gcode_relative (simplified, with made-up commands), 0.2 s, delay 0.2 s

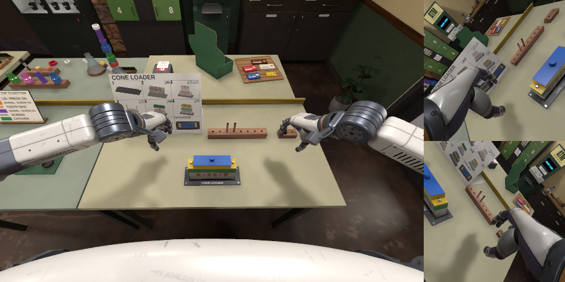R 469 -268 215, 0 0 -100, 90 43 0, 59, tips 15 10 124, 24 84 126, 6 84 126, -10 40 66, -22 39 59. L 472 169 219, 2 0 -100, -94 35 -2, 60, tips 15 -9 124, 24 -84 125, 6 -84 125, -10 -40 66, -22 -39 59. Base. Head 0 55. Camera 122 0 706, 57 0 -82, 0 -100 0

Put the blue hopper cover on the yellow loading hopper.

M2
